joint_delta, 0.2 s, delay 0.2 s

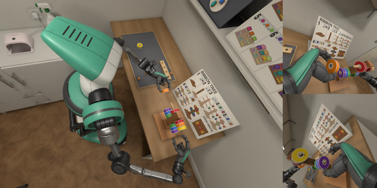R joints 10 44 26 74 124 -85 17, 466 -416 927, -2 100 4, 98 3 -20, 61, tips 15 9 124, 23 85 125, 6 85 125, -10 40 66, -22 39 59. L joints 61 37 -58 125 38 -51 113, 471 -95 1002, -1 -92 -39, -99 -5 15, 47, tips 15 -15 124, 24 -77 125, 7 -76 126, -10 -43 56, -22 -42 51. Torso joints 202. Base. Camera 100 -411 1783, 24 37 -90, 95 -30 13

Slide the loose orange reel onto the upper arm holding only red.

R500500500499500500500501t500500500i500500500m500500500r500500500l500500500 L397411524483347585617486t501486498i499507499m500507499r500501500l500500501
